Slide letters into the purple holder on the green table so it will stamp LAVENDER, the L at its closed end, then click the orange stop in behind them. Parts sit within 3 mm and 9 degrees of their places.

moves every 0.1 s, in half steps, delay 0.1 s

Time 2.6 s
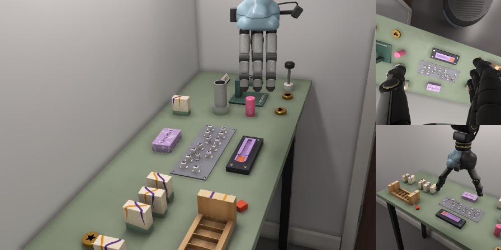C528 R536591487500600500487500401152t500408676i530590678m500590678r470590678e618460434

hold
Ri500503499r500503499
Ri500513494r500513494
Ri500520490r500520490
Ri500528482r500528482
Ri500522485r500522485
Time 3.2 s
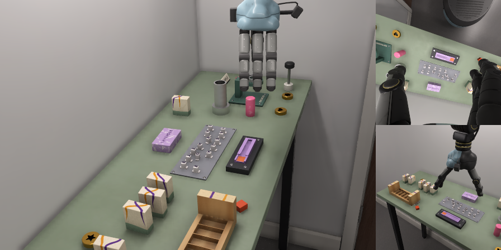C528 R536591487500600500487500401152t500408676i530605672m500590678r470605672e618460434

Ri500515489r500515489
Ri500508494r500508494
hold
hold
R490504497500504500500t500504500m500497500
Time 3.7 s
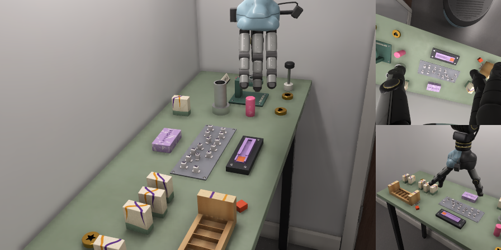C528 R536591487500600500487500401152t500407676i530624658m500590678r470624658e618460434

R475512493500510500500t500507500m500493500
R465518491498518499500t500510500m500490500
R461520490498528499500t500511500m500489500
R463520490498536499500t500510499m500490499
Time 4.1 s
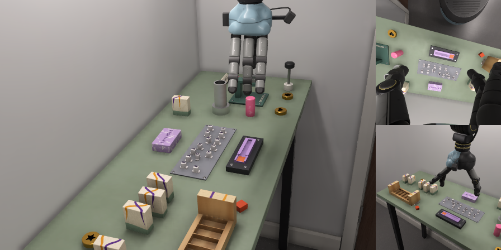C528 R531594486500600499477499403142t500416676i530623658m500581679r470623658e615462436

R462522488498542501500t500508499m500490499
R463522490498548501500t500507499m500490499
R463524490497552503500t500506500m500489500
R463524490499554504500t500507500m500489500
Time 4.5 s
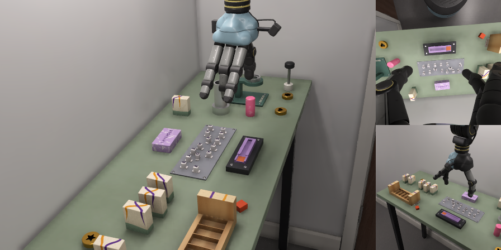C528 R523599484499600497447497415120t500426676i530623658m500569678r470623658e608465438

R465524491499554504500t500507500m500488500
R466524489497556503500t500508500m500488500
R465526493499556504500t500509500m500488500
R467526491499556504500t500509500m500488498
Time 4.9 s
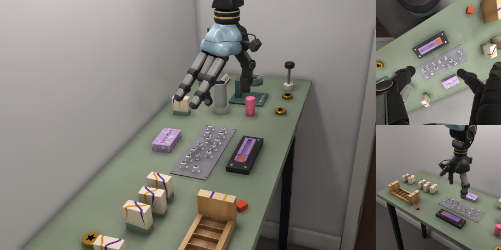C528 R515604482496600497417494444099t500433676i530623658m500555678r470623658e601468438

R468528489499556504500t500509500m500488492
R467530491499558504500t500509500m500488487
R465530491501558504500t500509500m500489485
R464532488501556504500t500509500m500490490
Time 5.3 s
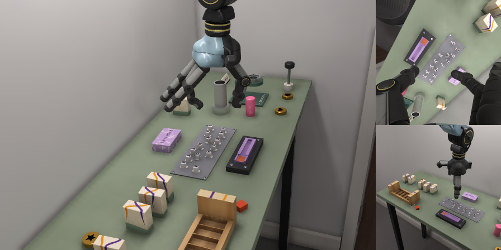C528 R508611480492600498402492484073t500442676i530623658m500539668r470623658e593470436

R464536488501554504500t500510497m500490495
R461540490501552504500t500511492m500490498
R459544489503548505500t500512487m500490499
R459550489503536505500t500511484m500494499
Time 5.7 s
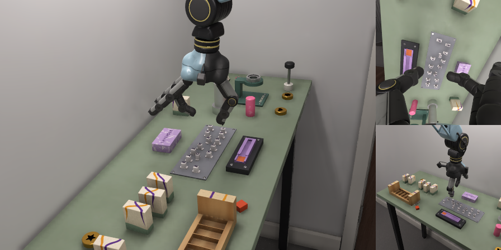C528 R500619478490599502403490523049t500455672i530623658m500527660r470623658e584474432

R461554490501522502500t500510488m500495500
R465556491500510500500t500509493m500495500
R471554490500504500500t500507498
R477548492t500506501
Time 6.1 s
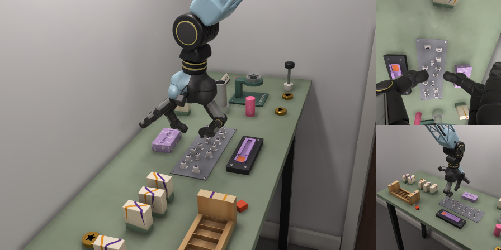C528 R492630476490599504408489538029t500468657i530623658m500520660r470623658e573481431

R485542496t500505501
R492536498t500506501
R496530499t500505500
R499520498t500505500
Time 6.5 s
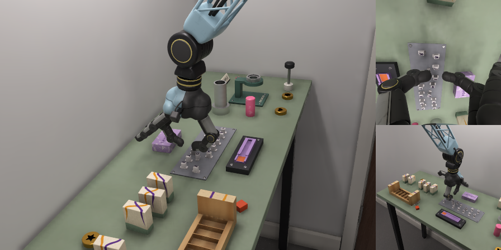C528 R489639475489599504408489538021t500474658i530623658m500518660r470623658e567487433

Rt500505499
R500500500t500502499i500501499m500496499r500501499
Rt500505497i500498502m500490495r500498502
Rt500502500i500501499m500501500r500501499
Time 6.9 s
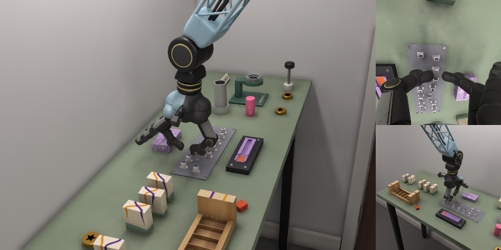C528 R489641475489599504408488538015t500478658i530623658m500517660r470623658e566488433

R502506501i500502498m500503501r500502498
R504516499501500502500
R504522499i500503497r500503497
R502522499500500500500
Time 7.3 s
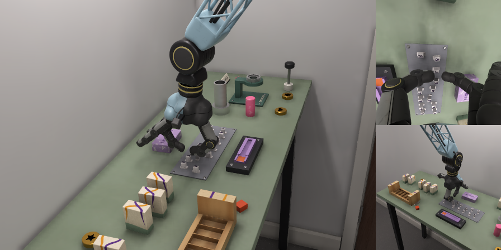C528 R489643475488599505408487538014t500480658i530622659m500517660r470622659e566488434

R500518500
R500512500
R500506500
hold
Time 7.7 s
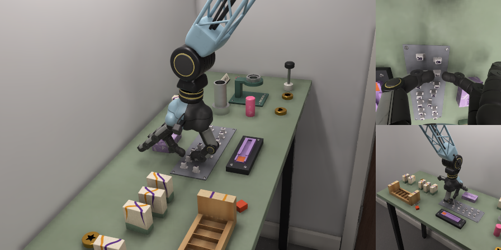C528 R489646475489599505408488538015t500480658i530622659m500518660r470622659e564490435

hold
hold
Rt500501500i500503498r500503498
Rt500504500m500497500
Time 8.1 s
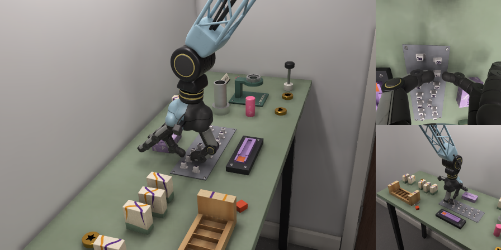C528 R489647475489599505408488538015t500480658i530622659m500518660r470622659e564491435

Rt500505500m500496500
Rt500505500m500496500
Rt500504500m500495500
Rt500504500m500496500
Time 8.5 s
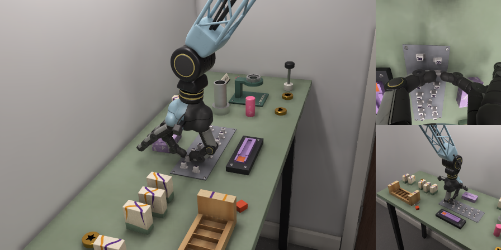C528 R489647475489599505408488538007t500484658i530624657m500514660r470624657e564491435

Rt500499500m500499500
Rt500501498i500497502m500496497r500497502
Rt500503498i500496504m500494497r500496504
Ri500495504r500495504
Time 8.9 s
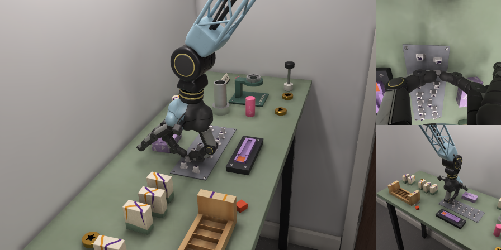C528 R489646475488599505408488538005t500484658i530623658m500513660r470623658e564490435

Ri500496504r500496504
Rt500504498i500496503m500494497r500496503
Ri500496503m500493497r500496503
Rt500505497i500503497m500492496r500503497
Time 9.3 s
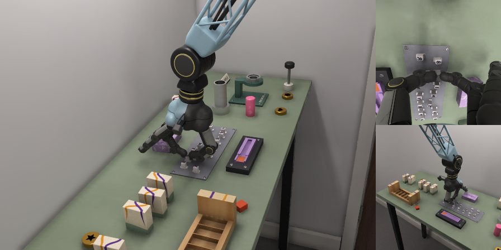C528 R489646475489599505408488538005t500485658i530618662m500513660r470618662e564491435

Ri500509492r500509492
hold
hold
hold
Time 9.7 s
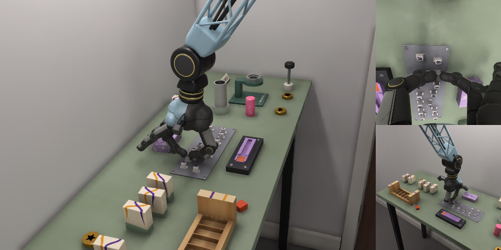C528 R489646475488599505408488538005t500485658i530625656m500513660r470625656e564491435

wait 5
R500492500
R504482499
R525468492499500498500
R550458482499500496500
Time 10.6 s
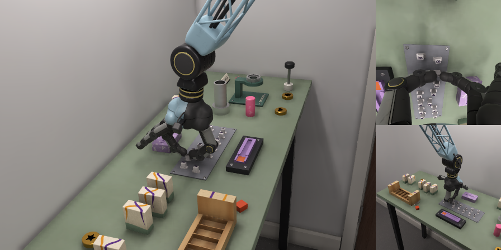C528 R489645474489599505408488538005t500485658i530626655m500513660r470626655e565489434

R582462470497500495500
R603478461498500493500
R607496462498502493500
R595506463498500493500
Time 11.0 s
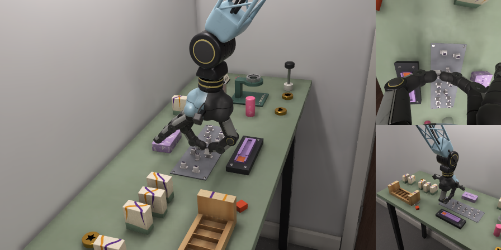C528 R505638469492600504408491538005t500485658i530626655m500513660r470626655e574479430

R571516473497500495500
R543520484497500495500
R520516493
hold
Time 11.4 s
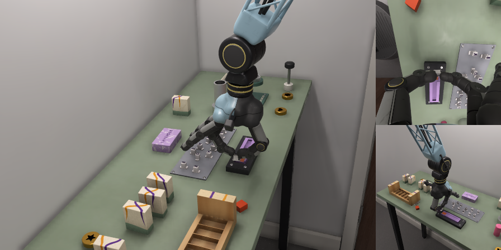C528 R521640463494600502408494538005t500485658i530626655m500513660r470626655e580475429

hold
hold
R501504502503500505500
R505506505503500511500
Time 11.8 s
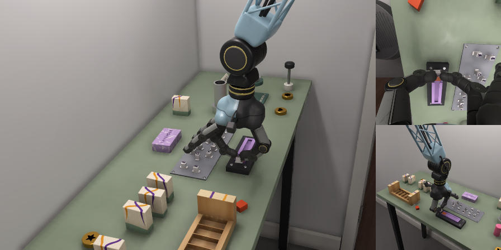C528 R522641463495600502408495538005t500485658i530626655m500513660r470626655e579475429

R506504510504500509500
R505502514
R505502514
R508504519
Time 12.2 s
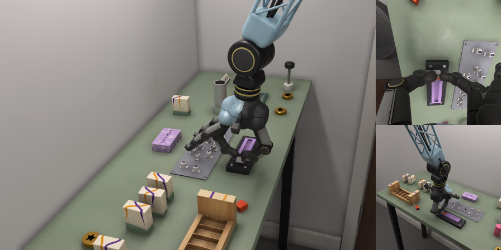C528 R522642465490599504408489538005t500485658i530626655m500513660r470626655e581475430

R510504523
R510504525
R513502530
R517502539
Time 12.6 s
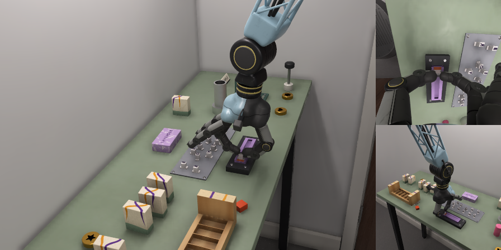C528 R524642469490599504408489538005t500485658i530626655m500513660r470626655e582475433

R519502544
R519502544
R518502542
R518502542
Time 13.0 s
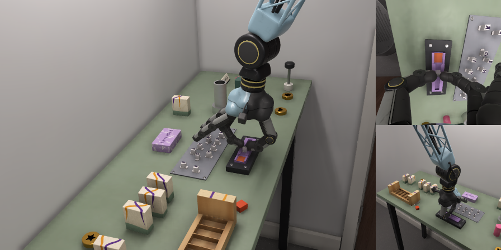C528 R528642478490599504408489538005t500485658i530626655m500513660r470626655e585476438

R518502542
R517502539
R513502530
R508502517
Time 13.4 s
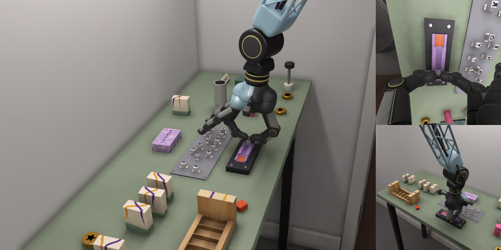C528 R531642486490599504408489538005t500485658i530626655m500513660r470626655e588477443

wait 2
R500502500
hold
Rt500504498m500494497
Rt500501499m500498499
R500500500t500499500m500501500
hold
Rt500498500
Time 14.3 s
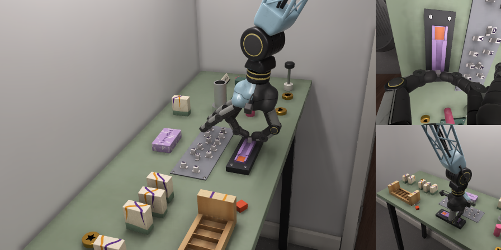C528 R532642488490599504408489538005t500484658i530626655m500513660r470626655e589477445

Rm500502500
Rt500496500m500504500
Ri500499501r500499501
hold
hold
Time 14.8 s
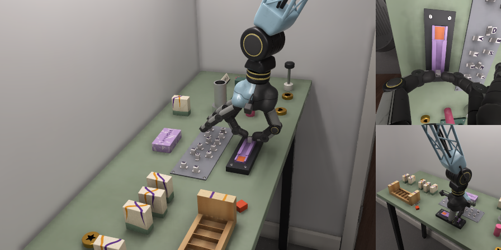C528 R532642488490599504408489538012t500481658i530626655m500516660r470626655e589477445

Ri500499501r500499501
hold
R500496500
R500488500
R496480499
R479478493
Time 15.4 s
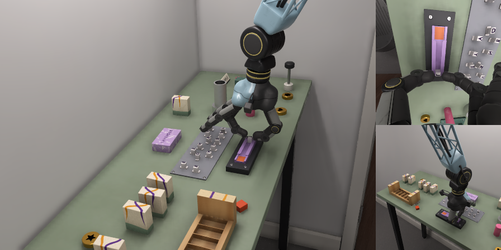C528 R532641488490599504408489538014t500480658i530625657m500517660r470625657e589477444

R457480484
R426490476
R406498471499502502500
R402510470
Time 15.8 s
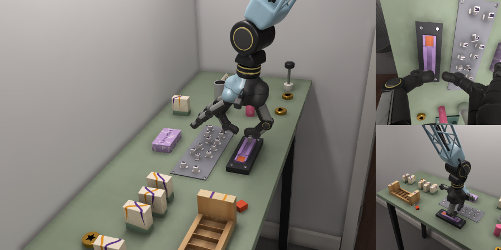C528 R523637486490599504408489538014t500480658i530625657m500517660r470625657e586476440

R414518471
R439526480502500501500
R462530488
R483520495
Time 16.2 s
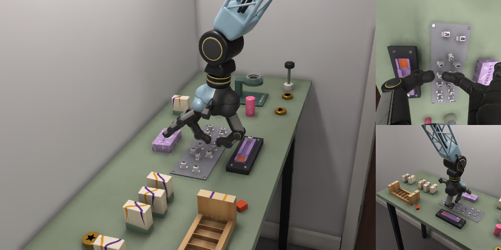C528 R506641480490599504409489539014t500480658i530625657m500517660r470625657e574483437

hold
hold
hold
R501508498499502502500
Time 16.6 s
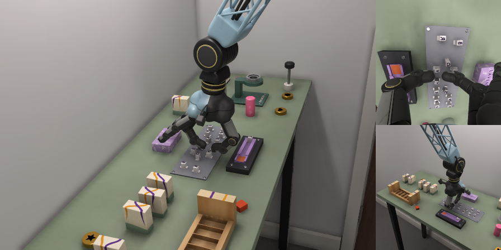C528 R503644479490599505409488539014t500480658i530625657m500517660r470625657e572485437

R501514498499504502500
R501514498
R500510500
hold
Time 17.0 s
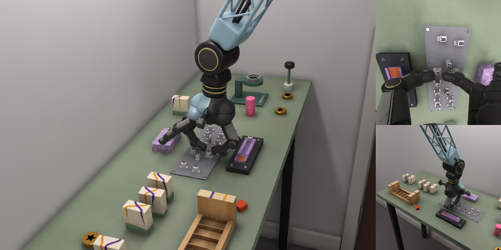C528 R503646479489599505410488541014t500480658i530625657m500517660r470625657e571486438

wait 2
Rt500502500m500499500
Rt500505500m500495500
hold
Rt500504500
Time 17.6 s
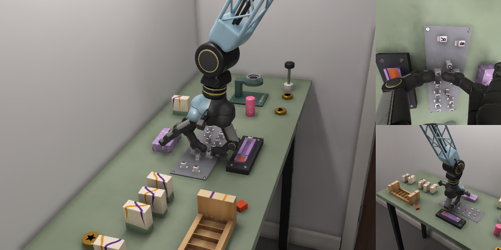C528 R503646479489599505410488541012t500481658i530625657m500516660r470625657e571486438

Rt500504500m500495500
Rt500499500m500500501
Rt500501499i500498502m500496498r500498502
Rt500503498i500496504m500494497r500496504
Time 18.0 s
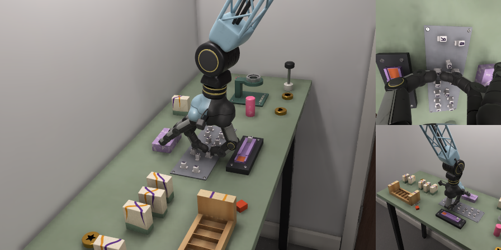C528 R503646479489599505410488541005t500485658i530625657m500513660r470625657e571486438

Ri500495505r500495505
hold
Ri500498501m500493497r500498501
Rt500504498i500506495r500506495
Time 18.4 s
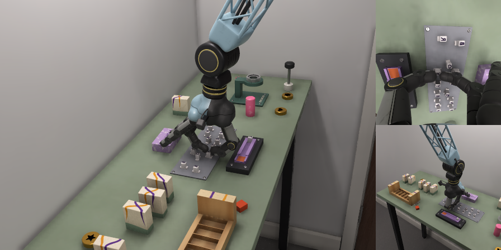C528 R503646479489599505410488541005t500484658i530621661m500513660r470621661e571486438

hold
hold
hold
hold
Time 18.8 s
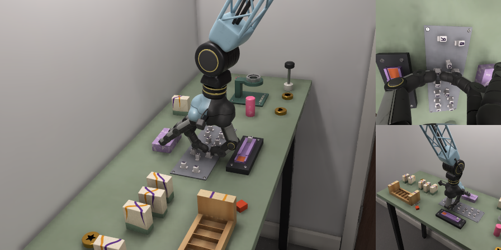C528 R503646479489599505410488541005t500484658i530626656m500512660r470626656e571486438

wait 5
R500494500
R500486500500504500500
R502478499500524500500
R503476495501546498500
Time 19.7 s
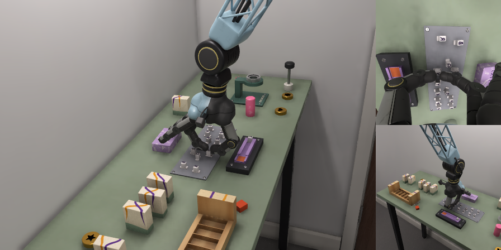C528 R504645479489599505411488544005t500484658i530626656m500512660r470626656e572485437

R506478491501562498500
R511480488499572498500
R518484486499582498500
R519486484499588498500
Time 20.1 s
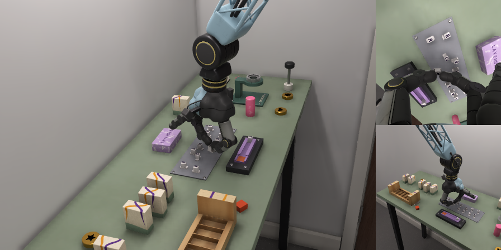C528 R506640477493599508441489580005t500484658i530626656m500512660r470626656e568482427

R520488480501594498500
R522490479500598500500
R524494477498598499500
R524496477498600499500
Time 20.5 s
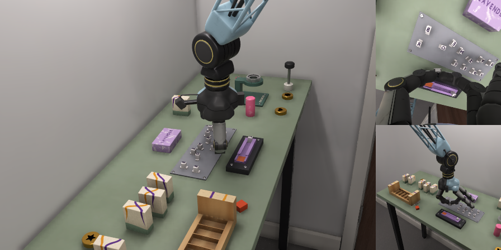C528 R510638473500600509507491599005t500484658i530626656m500512660r470626656e563482412

R524498479498598499500
R524500477498596499500
R524502479498594499500
R522504481500590500500
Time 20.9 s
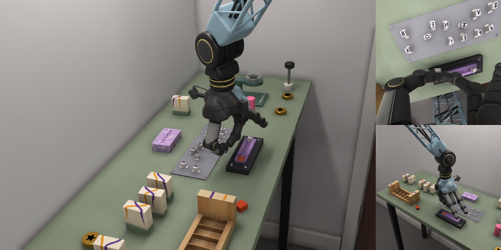C528 R516637468505600505572493570005t500484658i530626656m500512660r470626656e559484401

R519504482499584502500e487510472
R517504484499578502500e490508477
R516506488499572502500
R514508487500564500500
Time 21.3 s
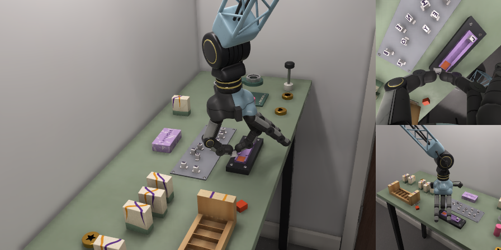C528 R520638465506600501599494515005t500484658i530626656m500512660r470626656e556486394

R511508488500556500500
R508508494500550500500
R503510495500544500500
R503510497500536500500
